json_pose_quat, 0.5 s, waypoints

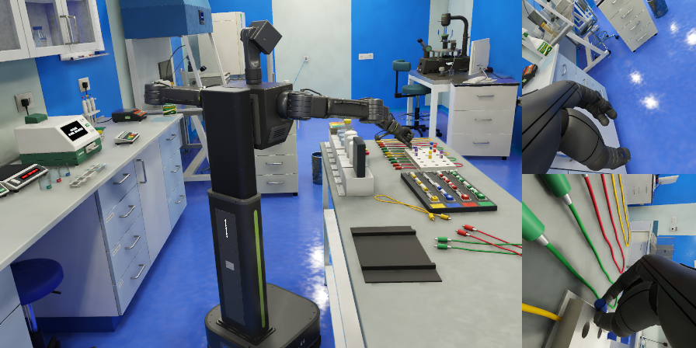R 724 -354 34, 16 -65 -74, 97 24 0, 3, tips 12 27 104, 13 50 105, 5 37 62, -8 34 55, -18 33 50. L 281 533 134, 0 0 -100, -67 -74 0, 36, tips 13 -15 105, 20 -64 105, 6 -64 105, -8 -34 55, -18 -33 50. Base. Camera -1220 -1184 614, 69 64 -32, 66 -75 -6
{"right": {"position": [0.724, -0.354, 0.034], "rotation": [0.283, 0.576, 0.734, -0.223], "gripper": 0.003, "thumb": [0.012, 0.027, 0.104], "index": [0.013, 0.050, 0.105], "middle": [0.005, 0.037, 0.062], "ring": [-0.008, 0.034, 0.055], "little": [-0.018, 0.033, 0.050]}, "left": {"position": [0.281, 0.533, 0.134], "rotation": [0.001, -0.932, 0.362, 0.002], "gripper": 0.036, "thumb": [0.013, -0.015, 0.105], "index": [0.020, -0.064, 0.105], "middle": [0.006, -0.064, 0.105], "ring": [-0.008, -0.034, 0.055], "little": [-0.018, -0.033, 0.050]}, "base": [0.000, 0.000, 0.000]}

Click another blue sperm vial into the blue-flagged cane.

{"right": {"position": [0.724, -0.354, 0.035], "gripper": 0.000, "thumb": [0.013, 0.034, 0.102], "index": [0.014, 0.044, 0.103], "middle": [0.005, 0.037, 0.057], "ring": [-0.008, 0.034, 0.051], "little": [-0.017, 0.033, 0.047]}}
